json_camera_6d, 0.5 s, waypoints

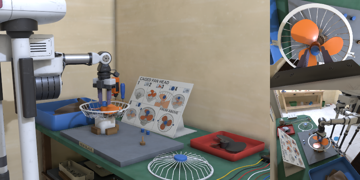R -155 60 1696, 0 98 18, 86 9 -50, 40. Base. Camera 530, 0 -99 -17
{"arm": {"position": [-0.155, 0.060, 1.696], "rotation": [0.512, -0.155, 0.845, 0.859, 0.088, -0.504], "gripper": 0.040}, "base": [0.000, 0.000, 0.000]}

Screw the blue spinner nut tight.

{"arm": {"position": [-0.155, 0.060, 1.695], "rotation": [-0.557, -0.138, 0.819, 0.831, -0.101, 0.547], "gripper": 0.040}, "base": [0.000, 0.000, 0.000]}
